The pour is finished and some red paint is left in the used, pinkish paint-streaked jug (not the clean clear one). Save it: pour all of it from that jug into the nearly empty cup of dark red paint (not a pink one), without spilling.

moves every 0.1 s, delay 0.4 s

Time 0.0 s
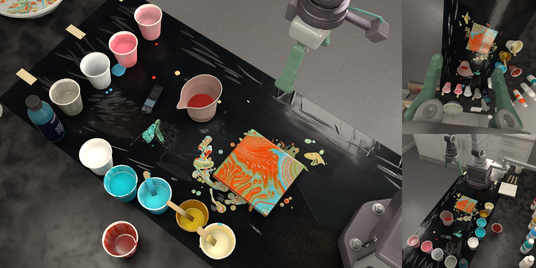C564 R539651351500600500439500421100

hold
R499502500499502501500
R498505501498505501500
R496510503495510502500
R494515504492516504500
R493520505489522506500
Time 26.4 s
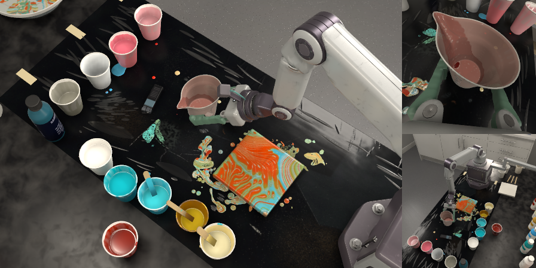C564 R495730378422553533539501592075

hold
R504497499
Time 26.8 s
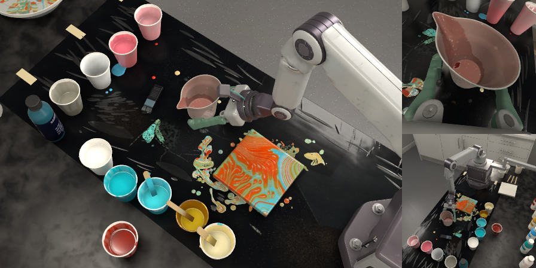C564 R495730378422553533539501592100

R523479491
R525474491
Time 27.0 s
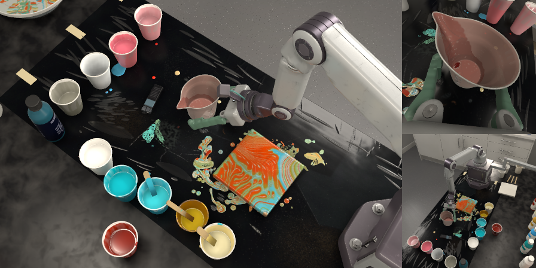C564 R495730378422553533539501592100

R524471491
R522468491
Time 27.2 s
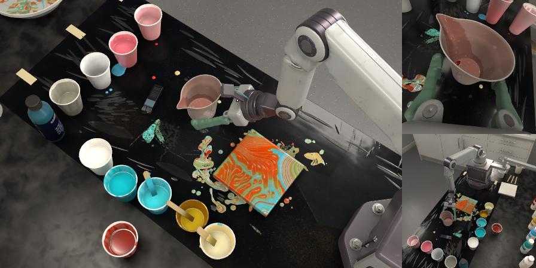C564 R498728377422553533539501592100

R520466492
R517465494
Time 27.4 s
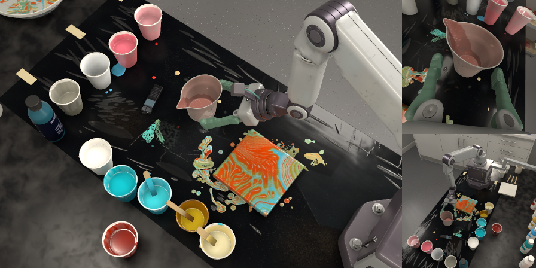C564 R503723375422553533539501592100

R513466495
R509474496
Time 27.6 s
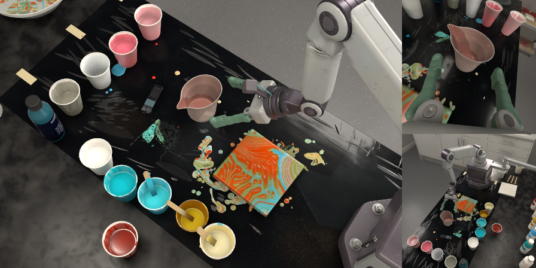C564 R509716372422553533540501592100

R505483498
R502492499
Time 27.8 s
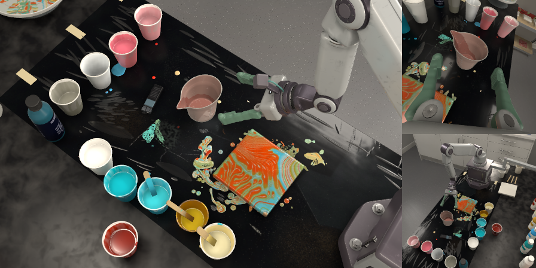C564 R513709371422553533540500592100

hold
hold
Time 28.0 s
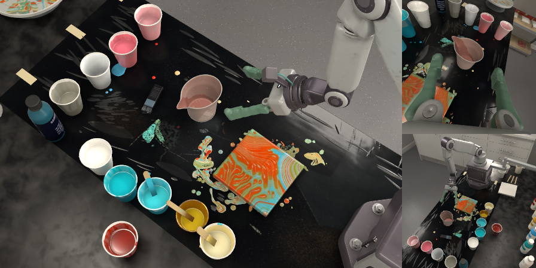C564 R515703370422553533540500592100

hold
hold
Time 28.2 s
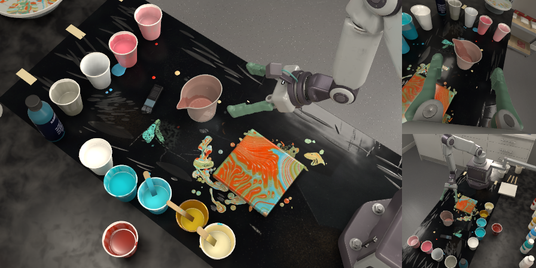C564 R517699369422553533539500592100

hold
hold
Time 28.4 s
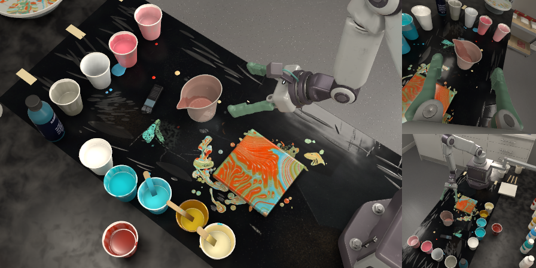C564 R517698369422553533539501592100

hold
hold
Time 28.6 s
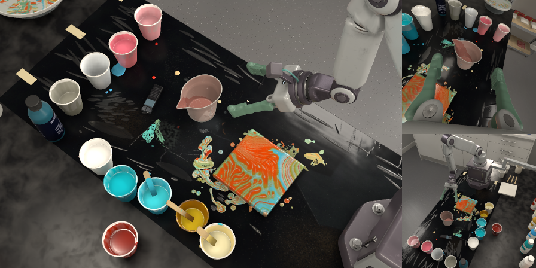C564 R517699369422553533539501592100

hold
hold
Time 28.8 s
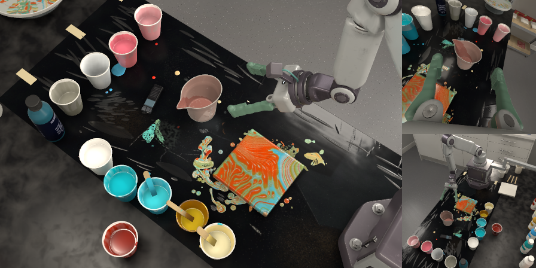C564 R517699369422553533539501592100

hold
hold
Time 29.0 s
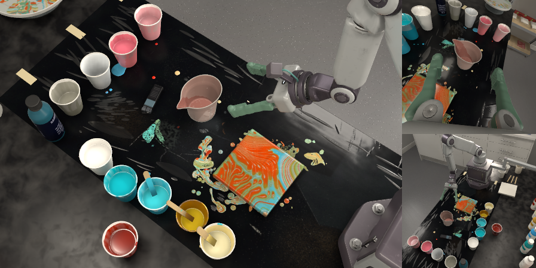C564 R517699369422553533539501592100

hold
hold
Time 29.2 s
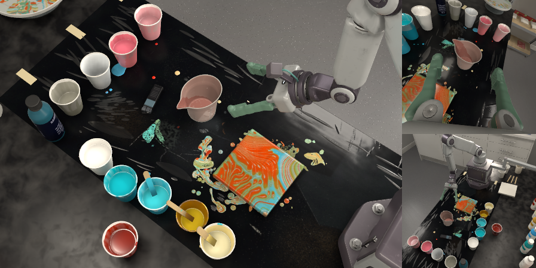C564 R517699369422553533539501592100

hold
hold
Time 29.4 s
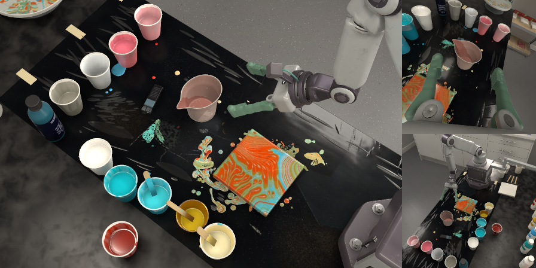C564 R517699369422553533539501592100

hold
hold
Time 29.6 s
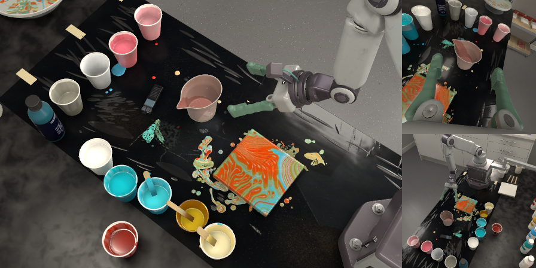C564 R517699369422553533539501592100

done
